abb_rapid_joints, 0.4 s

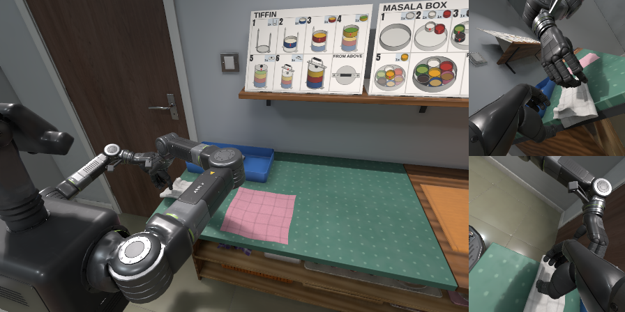R joints 98 14 -95 82 98 -60 -15, 498 52 858, -3 -20 -98, 15 97 -20, 40, tips 15 19 124, 21 75 126, 4 74 125, -12 75 121, -27 77 109. L joints 54 32 -34 68 110 -66 -70, 596 138 843, 14 -53 -83, -22 81 -55, 40, tips 15 -19 125, 21 -74 125, 4 -74 126, -13 -75 122, -28 -77 109. Torso joints 218. Base. Camera -157 -491 1509, 79 28 -55, 29 -96 -7
T_ROB_R: MoveAbsJ [97.7,14.4,-95.4,82.0,98.0,-60.2,-15.5], vmax, fine, tool0;
T_ROB_R: g_MoveTo 40.1;
T_ROB_R: Set_thumb [15.3,19.4,124.5];
T_ROB_R: Set_index [20.9,74.7,125.6];
T_ROB_R: Set_middle [3.8,74.2,125.1];
T_ROB_R: Set_ring [-12.5,74.6,121.4];
T_ROB_R: Set_little [-27.3,77.1,109.2];
T_ROB_L: MoveAbsJ [54.0,32.2,-34.1,68.3,109.7,-66.4,-69.6], vmax, fine, tool0;
T_ROB_L: g_MoveTo 40.2;
T_ROB_L: Set_thumb [15.0,-19.2,124.6];
T_ROB_L: Set_index [21.1,-74.3,125.3];
T_ROB_L: Set_middle [3.8,-74.4,125.7];
T_ROB_L: Set_ring [-12.6,-75.0,121.7];
T_ROB_L: Set_little [-27.7,-77.0,108.8];
Set_torso [217.6];
Set_base [0.0,0.0,0.0];

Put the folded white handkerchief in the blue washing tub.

T_ROB_R: MoveAbsJ [97.7,13.2,-95.4,81.4,98.0,-60.7,-15.6], vmax, fine, tool0;
T_ROB_R: g_MoveTo 40.0;
T_ROB_R: Set_thumb [15.3,19.5,124.5];
T_ROB_R: Set_index [20.9,74.8,125.6];
T_ROB_R: Set_middle [4.4,73.9,125.2];
T_ROB_R: Set_ring [-12.1,74.1,121.5];
T_ROB_R: Set_little [-27.2,77.1,109.2];
T_ROB_L: MoveAbsJ [53.7,31.9,-33.5,67.5,110.7,-67.2,-70.8], vmax, fine, tool0;
T_ROB_L: g_MoveTo 40.3;
T_ROB_L: Set_thumb [15.1,-19.3,124.7];
T_ROB_L: Set_index [21.2,-74.7,125.4];
T_ROB_L: Set_middle [3.9,-74.4,125.7];
T_ROB_L: Set_little [-28.4,-76.5,109.4];
